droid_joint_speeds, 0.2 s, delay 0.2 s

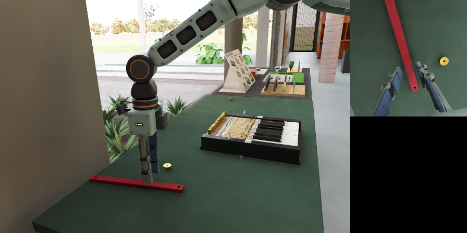R joints -15 70 8 53 -8 57 12, 663 205 41, 1 1 -100, 17 -98 0, 40. Torso joints 445. Base. Camera 319 727 405, 42 -85 -32, -90 -43 -5

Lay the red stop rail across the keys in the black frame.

[-0.01, 0.12, -0.01, -0.08, 0.00, -0.05, 0.00, 0.71, 0.000, 0.000, 0.000, 0.00]
